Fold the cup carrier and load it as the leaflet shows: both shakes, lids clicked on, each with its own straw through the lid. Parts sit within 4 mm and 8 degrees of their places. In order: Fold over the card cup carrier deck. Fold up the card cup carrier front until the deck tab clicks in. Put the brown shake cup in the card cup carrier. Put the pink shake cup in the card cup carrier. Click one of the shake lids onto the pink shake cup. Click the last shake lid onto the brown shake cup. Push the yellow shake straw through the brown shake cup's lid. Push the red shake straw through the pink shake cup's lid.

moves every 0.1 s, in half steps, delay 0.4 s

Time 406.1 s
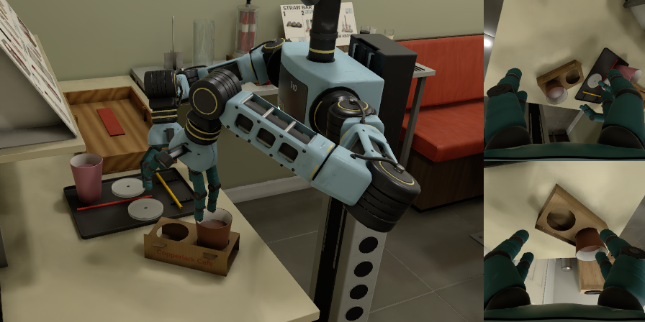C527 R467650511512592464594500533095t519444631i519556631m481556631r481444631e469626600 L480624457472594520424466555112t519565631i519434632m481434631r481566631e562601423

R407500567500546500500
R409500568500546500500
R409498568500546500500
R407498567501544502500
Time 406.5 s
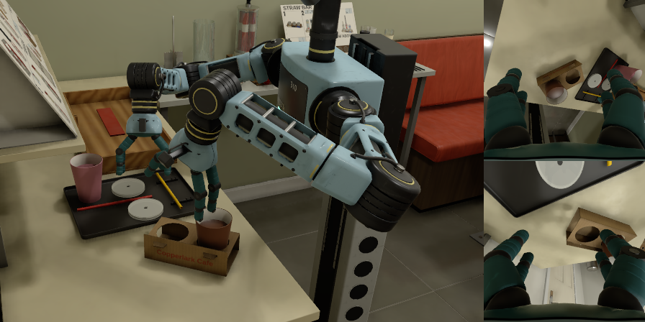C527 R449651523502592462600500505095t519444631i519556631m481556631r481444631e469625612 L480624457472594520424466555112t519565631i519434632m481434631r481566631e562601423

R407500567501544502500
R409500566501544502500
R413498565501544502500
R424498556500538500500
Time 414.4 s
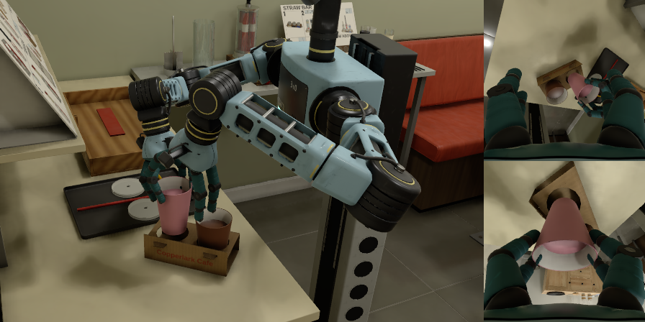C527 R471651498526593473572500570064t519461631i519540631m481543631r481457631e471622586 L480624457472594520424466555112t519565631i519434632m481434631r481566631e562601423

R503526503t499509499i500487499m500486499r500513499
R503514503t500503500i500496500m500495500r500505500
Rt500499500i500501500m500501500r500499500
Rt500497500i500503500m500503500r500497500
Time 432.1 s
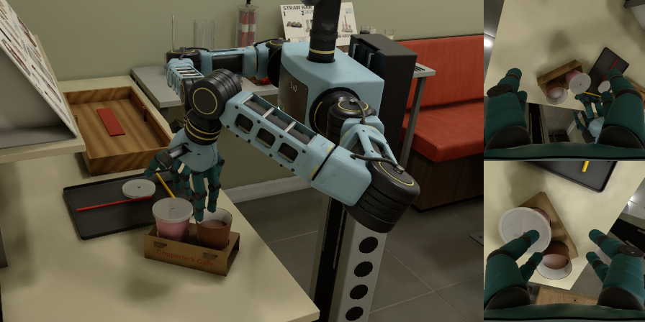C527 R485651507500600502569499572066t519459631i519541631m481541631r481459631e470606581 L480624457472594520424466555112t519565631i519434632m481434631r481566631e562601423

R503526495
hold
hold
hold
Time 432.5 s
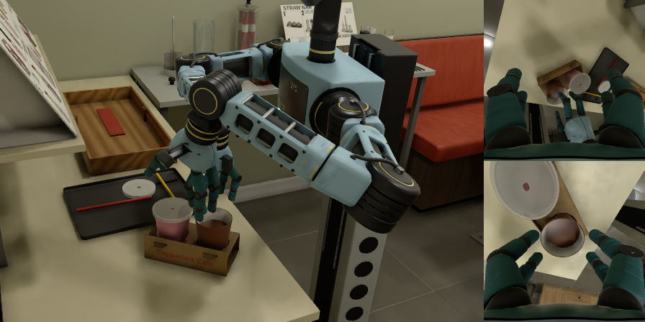C527 R494652493500600501571499570066t519459631i519541631m481541631r481459631e478605567 L480624457472594520424466555112t519565631i519434632m481434631r481566631e562601423

R487480522t500494500i500506500m500506500r500495500
R471464543500502500500t500488500i500512500m500512500r500488500
R451462567r500489500
R439470583500504500500i500508500
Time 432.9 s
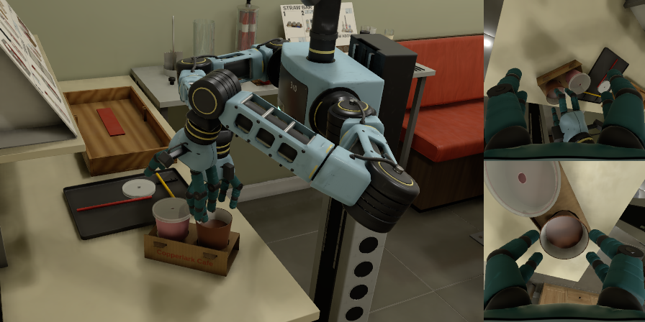C527 R494656492500600500571500570066t519459631i519541631m481541631r481459631e478606566 L480624457472594520424466555112t519565631i519434632m481434631r481566631e562601423

R429486596502508499500
R426496601502510499500
R424504603502510499500
R424506603503510500500
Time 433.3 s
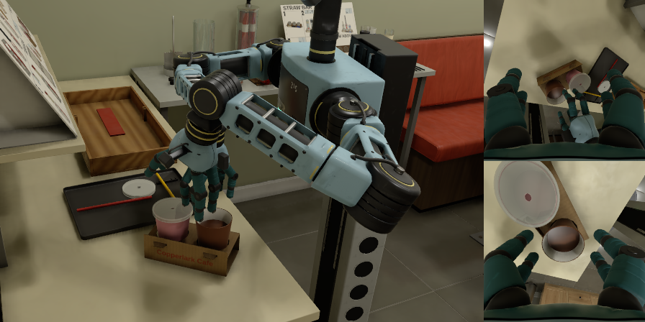C527 R490651497500600500572500570084t519449631i519549631m481550631r481450631e474605572 L480624457472594520424465555112t519565631i519434632m481434631r481566631e562601423

R424508603503510500500
R424510603503512500500
R424512603500512500500
R424516603500510500500
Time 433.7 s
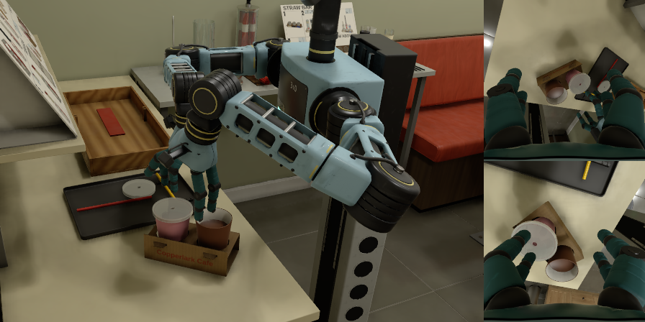C527 R478650512500600499575501567090t519447631i519553631m481553631r481447631e467605590 L480624457472594520424466555112t519565631i519434632m481434631r481566631e562601423

R427526600502510499500
R429538596503510500500
R435558588
R442574580
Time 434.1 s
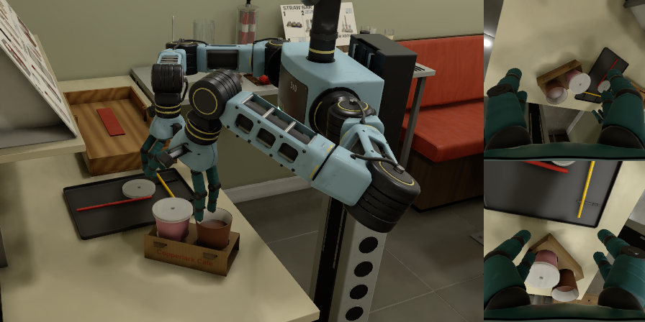C527 R463652532500600499580500561090t519447631i519553631m481553631r481447631e466607609 L480624457472594520424465555112t519565631i519434632m481434631r481566631e562601423

R451582569
R459584560
R466574549
R474560537
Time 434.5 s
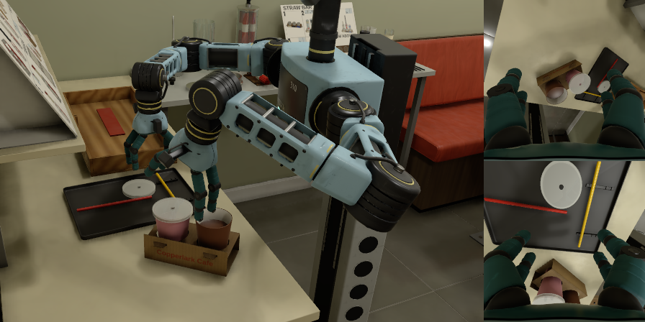C527 R451657548501600500583500556090t519447631i519553631m481553631r481447631e468609624 L480624457472594520424466555112t519565631i519434632m481434631r481566631e562601423

R485536523
R495516512
hold
hold
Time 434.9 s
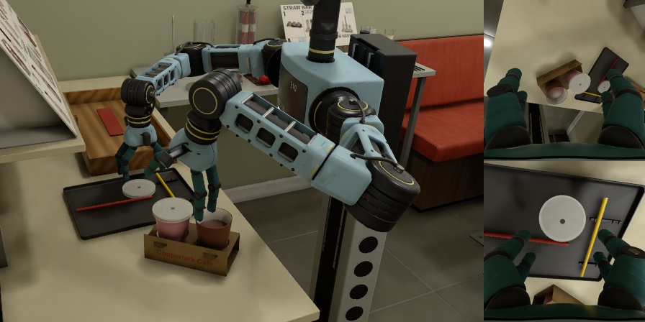C527 R441673561501600500583499556090t519447631i519553631m481553631r481447631e471615631 L480624457472594520424466555112t519565631i519434632m481434631r481566631e562601423

hold
R500518500500496500500
R499536498500492500500
R497544500500492500500
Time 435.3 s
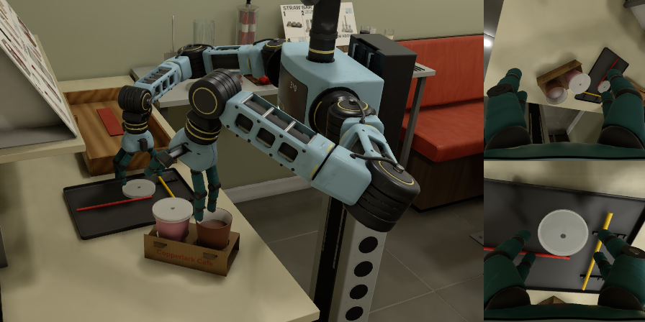C527 R439678564500600500583500556090t519447631i519553631m481553631r481447631e472616632 L480624457472594520424466555112t519565631i519434632m481434631r481566631e562601423

R498538501498492501500
R498530501498494501500
R501524502498494501500
R501514502
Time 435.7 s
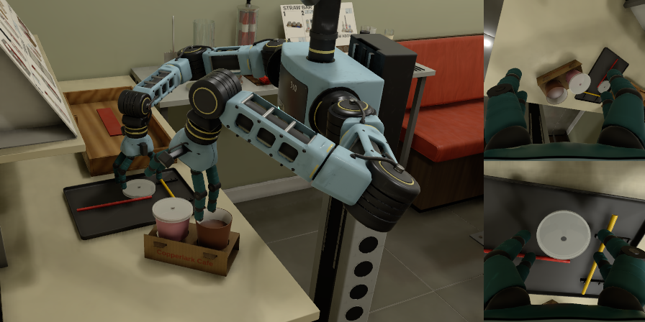C527 R439682563500600500581499558090t519447631i519553631m481553631r481447631e472617632 L480624457472594520424466555112t519565631i519434632m481434631r481566631e562601423

hold
hold
Rt500507500i500495500m500494500r500506500
Rt500512500i500488500m500488500r500512500
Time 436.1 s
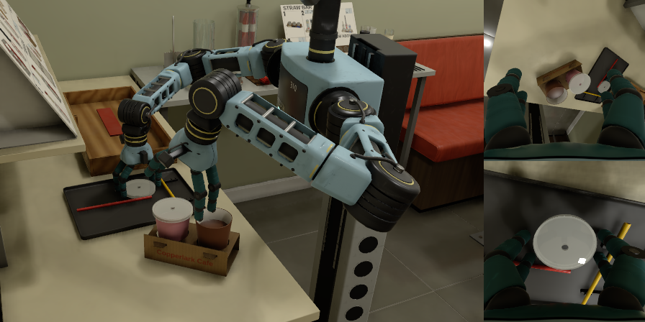C527 R438688563500600500579500561090t519447631i519553631m481553631r481447631e472620631 L480624457472594520424466555112t519565631i519434632m481434631r481566631e562601423

Rr500511500
Rt500504501i500493501m500492501r500508501
Rt500508501i500485501m500483501r500516501
Rt500514500i500478500m500475500r500523500
R503498500i500478500
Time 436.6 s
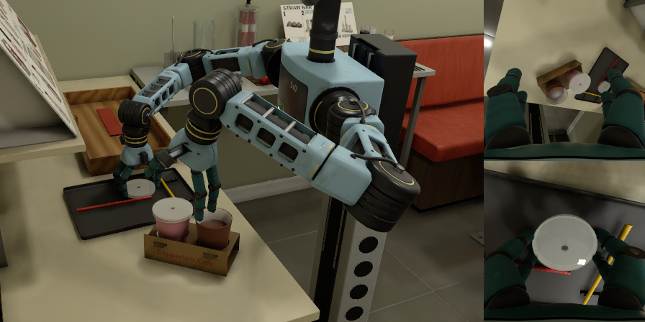C527 R438688563500600500579500562080t519453631i519549631m481550631r481452631e472620631 L480624457472594520424466555112t519565631i519434632m481434631r481566631e562601423

R508486501
R520470502t499513500
R531448503
R541430502
R551412502
R560400500
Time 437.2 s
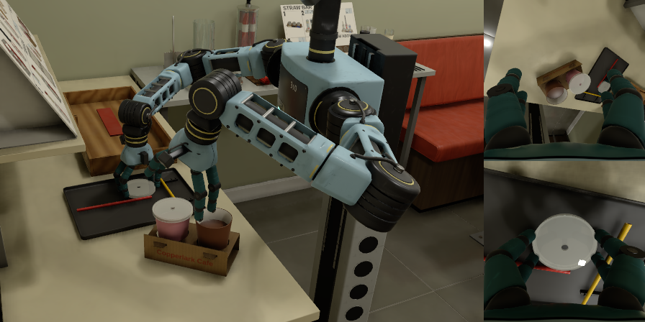C527 R439688563500600500579500562077t520454631i519548631m481548631r481453631e472620631 L480624457472594520424466555112t519565631i519434632m481434631r481566631e562601423

R568398485
R574404467
R575422440502498499500
R574440417502496499500
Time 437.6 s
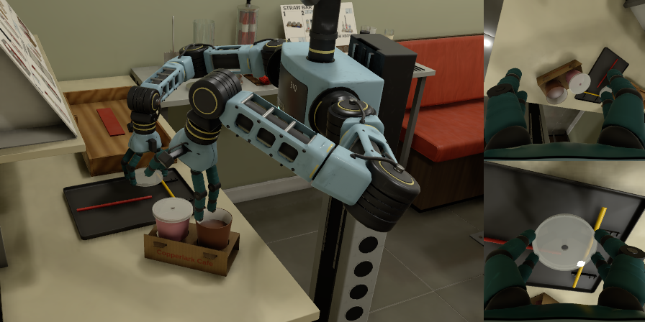C527 R445676563499600500579501562077t519454631i519548632m481548631r481453631e473616635 L480624457472594520424466555112t519565631i519434632m481434631r481566631e562601423

R570462400500494497500
R568478391500494497500
R565486388500494497500
R564488386499494498500
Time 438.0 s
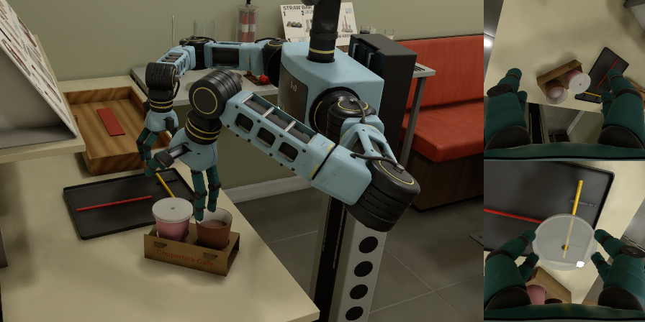C527 R457659558499600499579501562077t519454631i519547632m481548631r481453631e471610633 L480624457472594520424466555112t519565631i519434632m481434631r481566631e562601423

R564488386497494500500
R564490386497494500500
R564490386
R563490388498496501500
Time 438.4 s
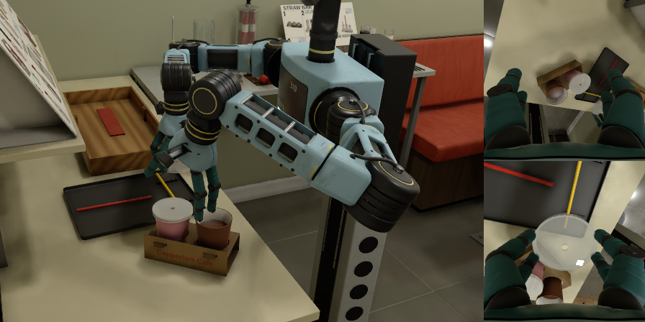C527 R470653539500600501576500564077t519454631i519547632m481548631r481453631e466609614 L480624457472594520424466555112t519565631i519434632m481434631r481566631e562601423

R561492389498494501500
R559494393
R552500407496494501500
R542508426
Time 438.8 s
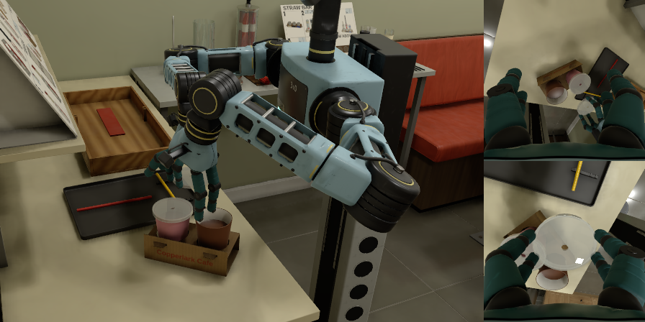C527 R481652517500600501574499567077t519454631i519547632m481548631r481453631e467607592 L480624457472594520424466555112t519565631i519434632m481434631r481566631e562601423

R525522455
R512532480
R503526495
hold
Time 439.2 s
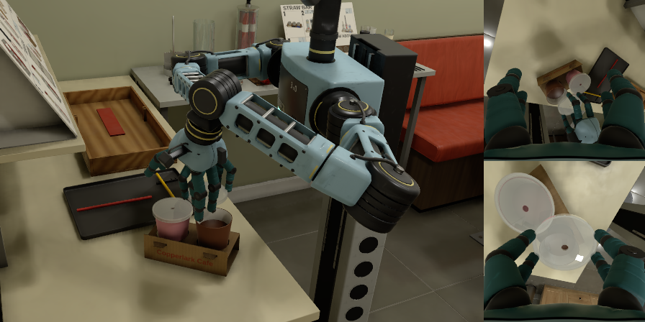C527 R491651498500600502572499569077t519454631i519547632m481548631r481453631e475605571 L480624457472594520424466555112t519565631i519434632m481434631r481566631e562601423

hold
hold
R500508503
R500516503
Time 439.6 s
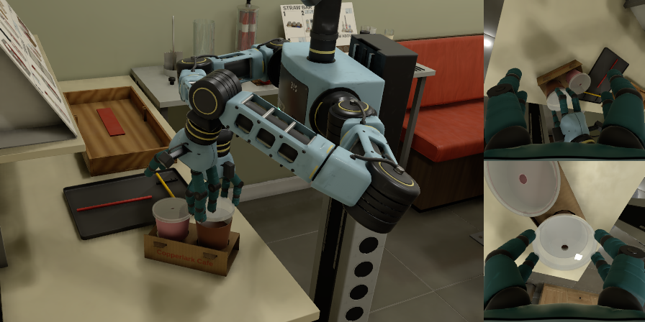C527 R494655492500600500571500570077t519454631i519547632m481548631r481453631e478606566 L480624457472594520424466555112t519565631i519434632m481434631r481566631e562601423

R500520503
R500518503
R503516503
R503514503
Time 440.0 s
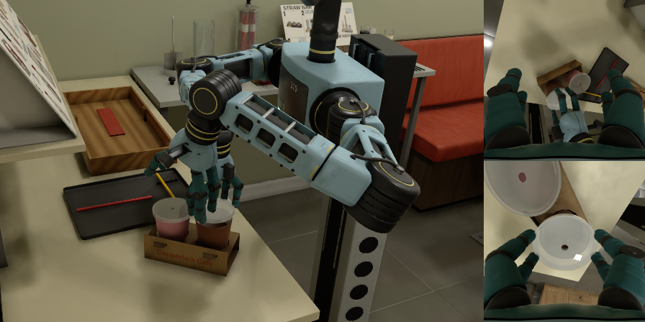C527 R494656491500600500571500570077t519454631i519547632m481548631r481453631e478607566 L480624457472594520424466555112t519565631i519434632m481434631r481566631e562601423

R503518503
R501520502
R500522503
R500526503
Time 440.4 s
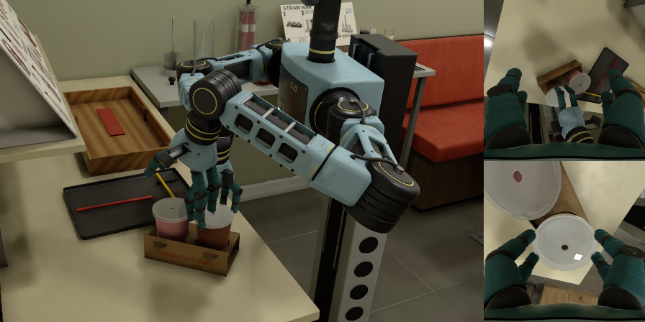C527 R494660491500600500571500570077t519454631i519547632m481548631r481453631e478608566 L480624457472594520424466555112t519565631i519434632m481434631r481566631e562601423

hold
hold
R498510504
R498500504
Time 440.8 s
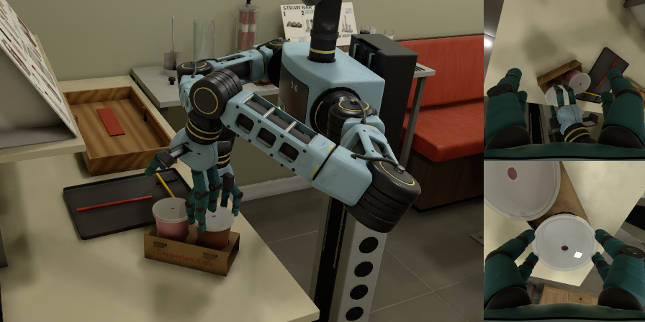C527 R495661491500600500571501570077t519454631i519547631m481548631r481453631e478609566 L480624457472594520424466555112t519565631i519434632m481434631r481566631e562601423

R500500503
hold
R501502504
hold
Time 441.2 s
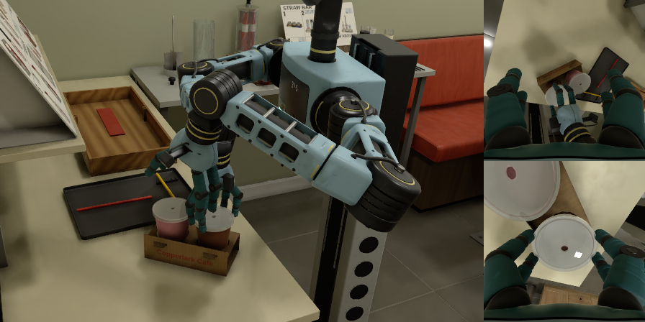C527 R495662491500600500571501570077t519454631i519547631m481548631r481453631e478609566 L480624457472594520424466555112t519565631i519434632m481434631r481566631e562601423

hold
Rt499513500m500478499
Rt499508501i500484501m500483501r500517501
Rt499501502i500497503m500496503r500503503
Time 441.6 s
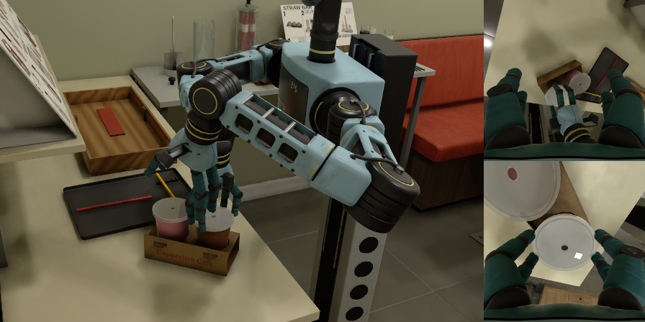C527 R494661491500600500571500570077t519454631i519547631m481548631r481453631e478609566 L480624457472594520424466555112t519565631i519434632m481434631r481566631e562602423

Rt499487502i500509502m500508502r500491502
Rt500483500i500514500m500514500r500486500
Ri500513499r500487499
Rt500491498i500512498m500512498r500488498
R503498503500500500500
hold
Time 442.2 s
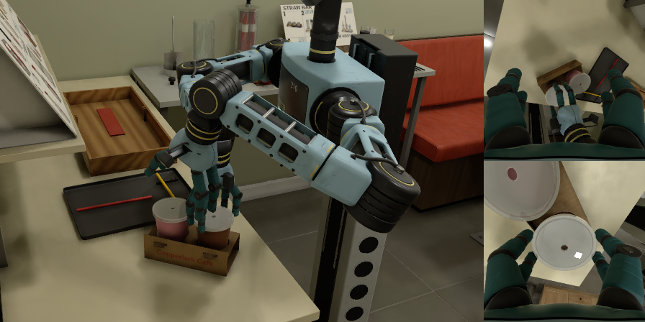C527 R495661491500600500571501570082t519451633i519549633m481550633r481450633e478609566 L480624457472594520424466555112t519565631i519434632m481434631r481566631e562601423

R501494502t500505500i500496499m500495499r500505499
R501468502t500512500i500489500m500488500r500511500
R498440510t500512500
R485428538503504497500t500511500i500490500m500489500r500510500
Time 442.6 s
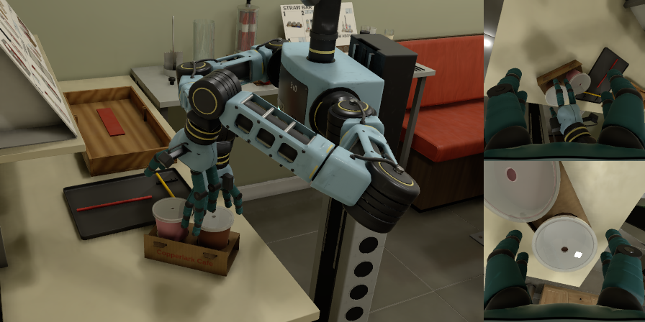C527 R494662492500600500571500570112t519435631i519564632m481564632r481436632e478609567 L480624457472594520424466555112t519565631i519434632m481434631r481566631e562601423

R468434571505510493500t500511499i500490499m500489499r500510499
R453458599507516489500t500511495i500490499m500489498r500510499
R446484616508518488500t500511489i500490495m500489492r500510495e454496598
R444514620511520488500t500517482i500488487m500485485r500512487e459496607
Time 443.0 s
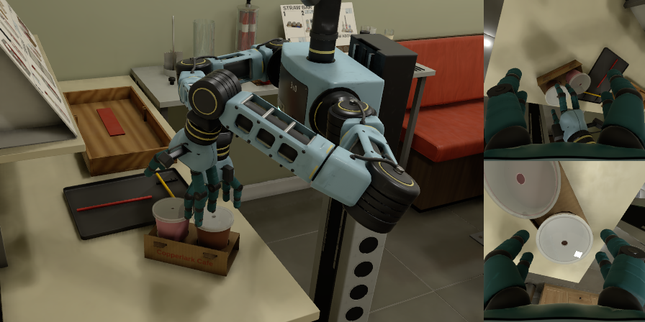C527 R494657492500600500571500570096t519445631i519557632m481556631r481443632e478607567 L480624457472594520424466555112t519565631i519434632m481434631r481566631e562601423

R446536616511518488500t500514485i500483482m500484483r500517482
R451560606511516488500t500511489i500486484m500487486r500514484
R454576598509514489500t500509494i500489488m500491490r500511488
R459590591508514491500t500509497i500491493m500492494r500509493
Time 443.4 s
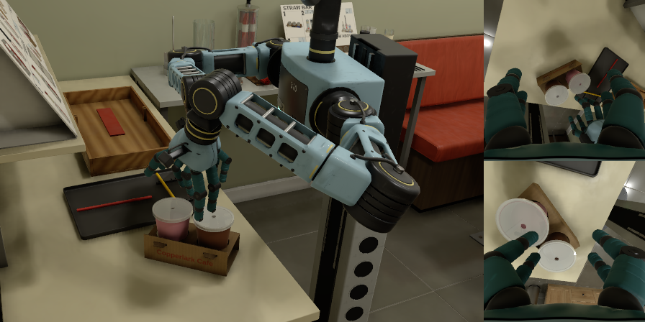C527 R487648507505600502577495564071t519459627i519545630m481544629r481455630e470605580 L480624457472594520424465555112t519565631i519434632m481434631r481566631e562601423

R461596587506514492500t500508498i500492496m500492496r500508496
R466596581506512492500t500503499i500494499m500494499r500506499
R466592575506510495500t500504499i500497498m500498498r500503498
R473580564506510495500t500501500i500495500m500496500r500505500
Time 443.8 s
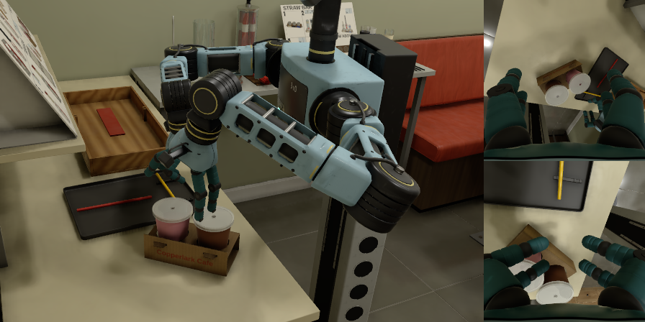C527 R477660528513599507583486554035t519476610i519527612m481526611r481473612e466608599 L480624457472594520424465555112t519565631i519434632m481434631r481566631e562602423

R478562552505508496500t500502499i500496498m500496498r500504498
R487536532t500500501i500497500m500497500r500503500
R494516515t500503499i500497498m500497498r500503498
Rt500500501i500499501m500500501r500501501
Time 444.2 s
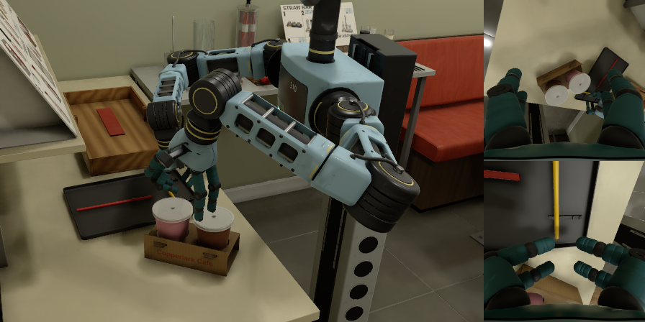C527 R471675540518598509585480548023t519482609i519521609m481520609r481479609e467616612 L480624457472594520424466555112t519565631i519434632m481434631r481566631e562602423

Ri500500501r500500501
hold
R501502502t500499500
R501514502
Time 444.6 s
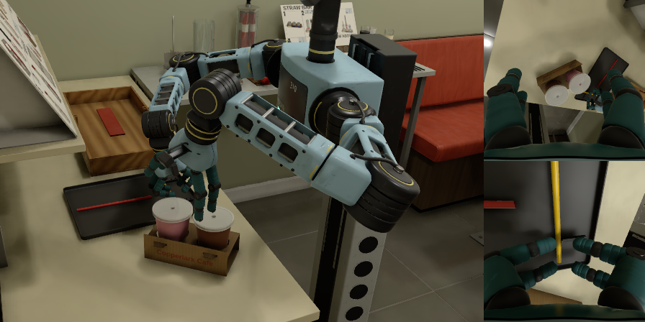C527 R468683547520597510587478545016t519485608i519517608m481516608r481484608e468619617 L480624457472594520424466555112t519565631i519434632m481434631r481566631e562602423

R501530502
R501536502
R501534502
R501528502
R500522503
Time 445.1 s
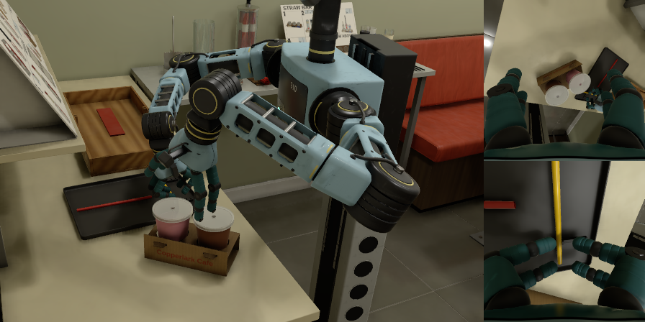C527 R468685547520597510587478545018t519483609i519517609m481517609r481483609e468619616 L480624457472594520424466555112t519565631i519434632m481434631r481566631e562602423

hold
hold
hold
Rt500505500i500495500m500495500r500505500
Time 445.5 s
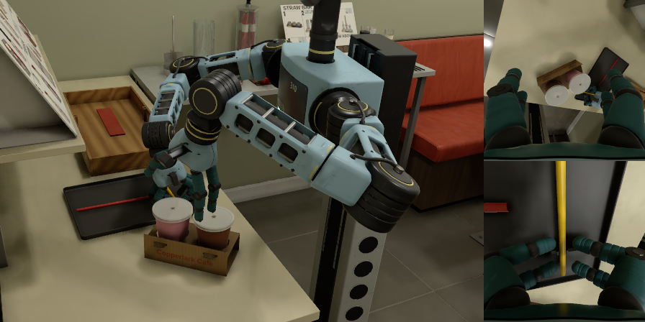C527 R468691547520597511587477545018t519483609i519517609m481517609r481483609e468622615 L480624457472594520424466555112t519565631i519434632m481434631r481566631e562602423

hold
Rt500505500i500495500m500495500r500505500
Rt500505500i500495500m500495500r500505500
Rt500505500i500495500m500495500r500505500
Rt500501500i500495500m500495500r500505500
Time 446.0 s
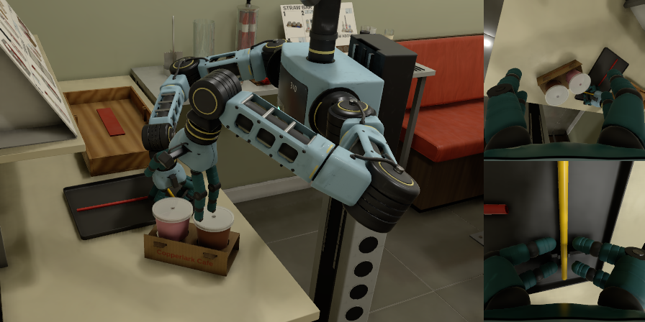C527 R468692547520597510587478545016t519484609i519516609m481516609r481484609e469622615 L480624457472594520424466555112t519565631i519434632m481434631r481566631e562602423

R503500503t500501499i500498499m500498499r500502499
Rt500503497i500495495m500495496r500505496
Rt500506496i500492493m500492493r500508493
Rt500506496i500491493m500491493r500509493
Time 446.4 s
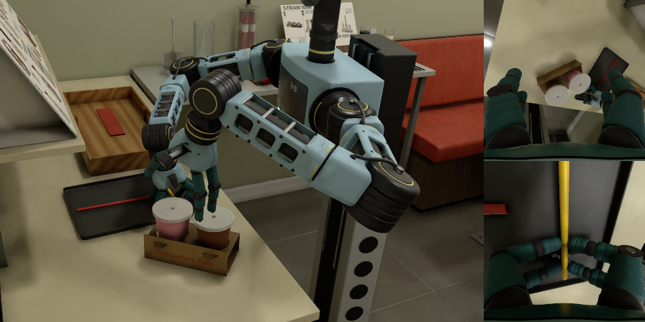C527 R468692547520597510587478545006t519489609i519511609m481511609r481489609e469622615 L480624457472594520424466555112t519565631i519434632m481434631r481566631e562602423

R501496502r500508494
R501482502m500492494
R503464500
R505442493r500507495
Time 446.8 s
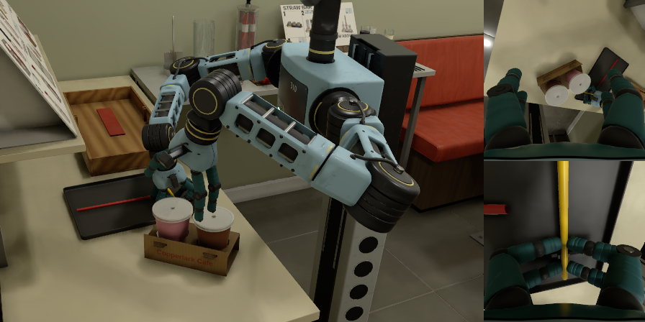C527 R468692547520597510587478545003t519491608i519509609m481510609r481491609e469622615 L480624457472594520424466555112t519565631i519434632m481434631r481566631e562602423

R509426482497500500500
R513422471487502497500
R516424460475506492500
R520424452465508490500
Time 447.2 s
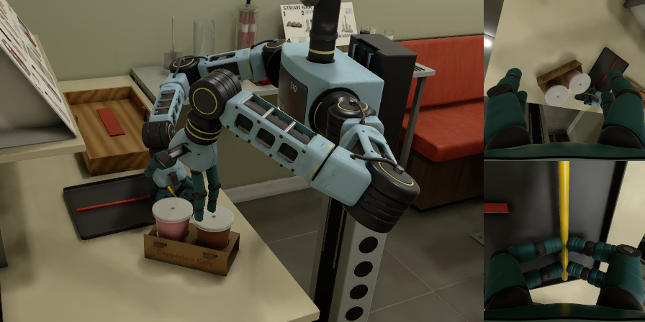C527 R468689547520597510587478545002t519491608i519509609m481509608r481491608e468621616 L480624457472594520424466555112t519565631i519434632m481434631r481566631e562602423

R523422444460510489500
R526418437457510489500
R527416433456510488500
R528414430454510489500
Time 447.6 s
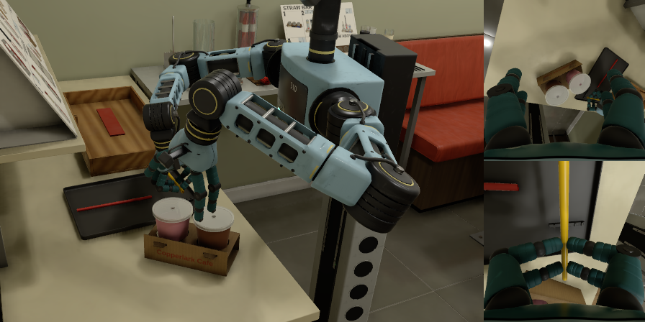C527 R470676542521598503587480545002t519491608i519509609m481509608r481491608e467617616 L480624457472594520424466555112t519565631i519434632m481434631r481566631e562602423

R529414429454512489500
R530414430454512489500
R532416432456512488500
R531420435454510489500
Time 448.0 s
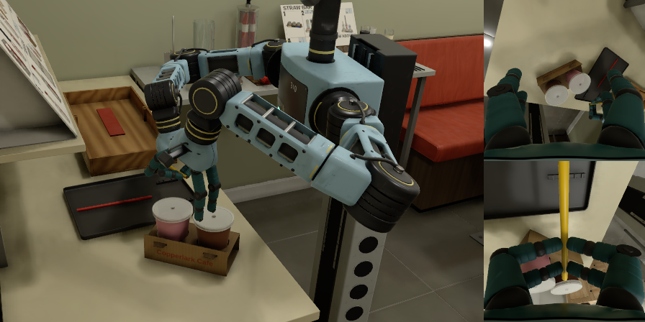C527 R474661530527594477589486544002t519491608i519509609m481509608r481491608e468616618 L480624457472594520424466555112t519565631i519434632m481434631r481566631e562602423

R531424440454510489500
R529434450454510489500
R526444460454510489500
R523452465454512489500
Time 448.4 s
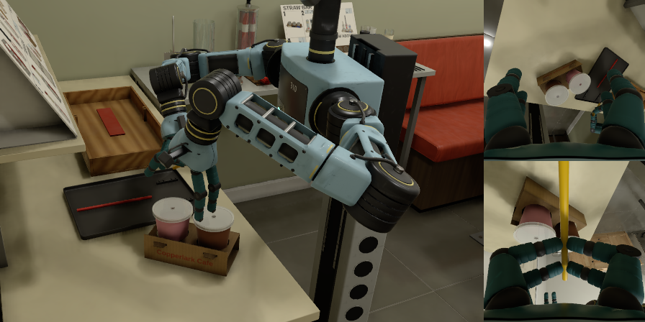C527 R479646516530582451591491541002t519491608i519509609m481509608r481491608e468617618 L480624457472594520424466555112t519565631i519434632m481434631r481566631e562602423

R523454468454512489500
R526456468454512489500e513532513
R527458470455510490500
R527462473455510490500
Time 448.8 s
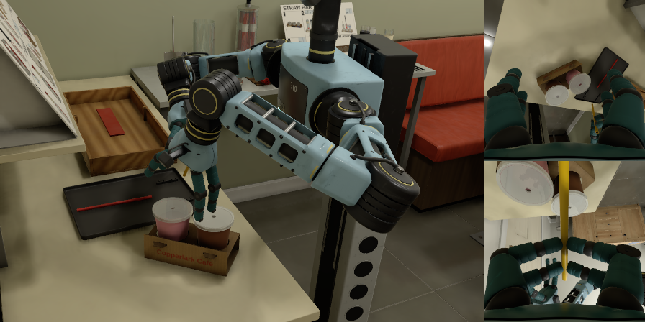C527 R484633506531564430593496537002t519491608i519509609m481509608r481491608e468620618 L480624457472594520424466555112t519565631i519434632m481434631r481566631e562602423

R524466475454510489500
R522468476454510489500
R520472478457510489500
R522474476463510490500
